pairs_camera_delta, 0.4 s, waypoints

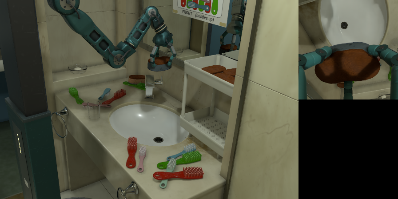R 57 -190 1582, -8 86 51, -97 -18 15, 79, tips 0 -44 153, 43 25 153, -43 25 153. Base. Camera 855, 3 -90 -43

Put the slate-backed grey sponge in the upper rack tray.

position x=+75 y=-35 z=-68 rotation rx=+4.6 ry=-0.3 rz=-3.0 grip=-15 thumb thumb_x=+0 thumb_y=+5 thumb_z=-1 index index_x=-5 index_y=-3 index_z=-1 middle middle_x=+6 middle_y=-4 middle_z=-1 | base forward=+0 left=+0 turn_left=+0.0
